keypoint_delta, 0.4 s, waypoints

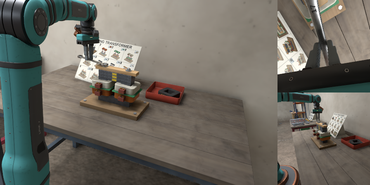R -239 293 1107, 4 100 -4, -62 0 -79, 17. Camera 520, 3 39 92, 100 -8 0

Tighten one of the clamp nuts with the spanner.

R552500541492499477500500520
